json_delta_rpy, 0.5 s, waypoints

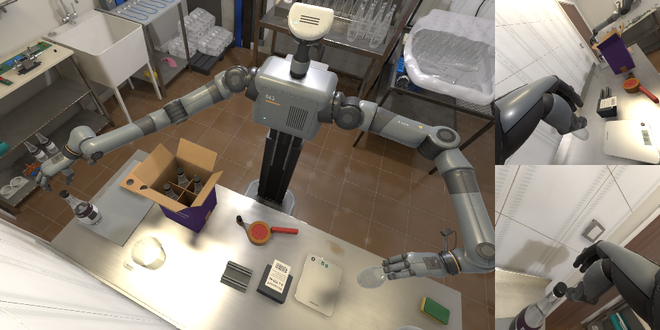R 680 -707 345, 34 -18 -92, 81 -44 39, 44, tips 17 16 123, 26 77 124, 6 77 125, -13 40 67. L 486 505 379, 17 -33 -93, -42 83 -37, 20, tips 17 -28 124, 25 -65 125, 6 -65 125, -14 -66 121. Base. Camera 841 112 1195, -53 -19 -83, -39 92 4

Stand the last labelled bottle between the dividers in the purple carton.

{"right": {"position": {"x": 10.6, "y": -4.5, "z": -72.5}, "rotation": {"roll": 0.1, "pitch": 0.1, "yaw": -0.3}, "thumb": {"thumb_x": 0.1, "thumb_y": -0.3, "thumb_z": 0.0}, "index": {"index_x": -0.2, "index_y": 0.1, "index_z": 0.0}, "ring": {"ring_x": -0.2, "ring_y": 0.0, "ring_z": 0.1}}, "left": {"position": {"x": 0.1, "y": -0.1, "z": 0.0}, "thumb": {"thumb_x": -0.1, "thumb_y": -0.1, "thumb_z": 0.0}, "index": {"index_x": 0.1, "index_y": -0.5, "index_z": 0.6}, "middle": {"middle_x": 0.0, "middle_y": 0.3, "middle_z": 0.1}, "ring": {"ring_x": 0.1, "ring_y": -0.1, "ring_z": 0.0}}}
